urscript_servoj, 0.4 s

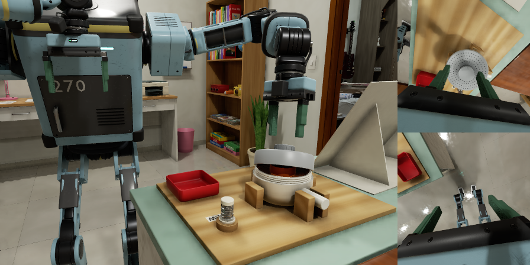R joints 127 12 -78 123 -75 96 -67, 299 2 253, 0 0 -100, 0 -100 0, 110. L joints -5 106 21 104 104 -62 132, 474 467 151, 19 -12 -97, 91 39 12, 62. Torso joints 390. Base. Camera 1043 99 297, -94 26 -22, 27 96 0
servoj([2.2244, 0.2008, -1.3663, 2.1498, -1.3076, 1.6781, -1.1614]) # right
rq_move(0) # right
servoj([-0.0798, 1.8560, 0.3597, 1.8212, 1.8123, -1.0742, 2.2970]) # left
rq_move(111) # left
set_torso([0.390])
set_base([0.000, 0.000, 0.0000])

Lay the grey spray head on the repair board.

servoj([-0.0786, 1.7550, 0.3696, 1.8465, 1.7806, -0.9348, 2.2633]) # left
set_base([0.000, 0.000, -0.0001])
